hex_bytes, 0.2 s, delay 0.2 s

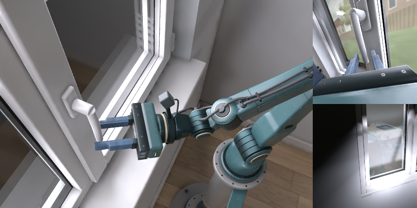R -111 554 263, -97 -14 -19, -19 0 98, 36. Camera 1870, 1 85 52, 100 -1 0

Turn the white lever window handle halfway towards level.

8097F480C800800800AB5
